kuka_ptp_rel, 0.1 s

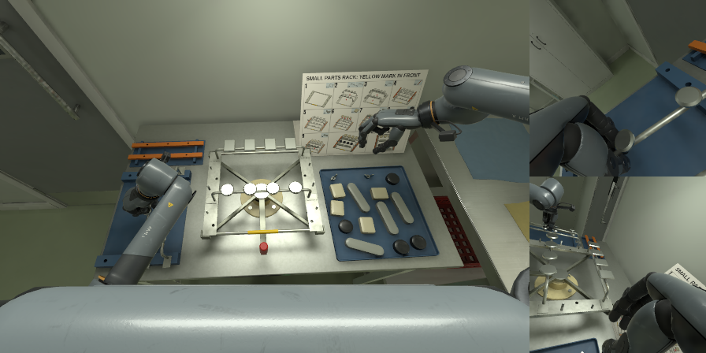R joints 58 86 -79 97 142 -43 -57, 520 -298 229, -14 22 -97, 58 81 10, 22, tips 17 27 124, 25 66 125, 6 66 124, -13 40 67. L joints -8 23 -21 102 -13 -102 114, 403 357 74, 0 -4 -100, 9 -100 4, 0, tips 17 -37 123, 24 -53 125, 6 -52 125, -13 -40 67. Torso joints 869. Base. Head 0 60. Camera 117 0 753, 50 0 -87, 0 -100 0

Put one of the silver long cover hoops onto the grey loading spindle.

R: GRIP(22.0)
L: PTP_REL {A1 -0.03, A2 0.03, A3 0.16, A4 0.57, A5 -0.02, A6 -0.48, A7 -0.27}
L: SET_middle({middle_x 0.0, middle_y 0.9, middle_z 0.4})
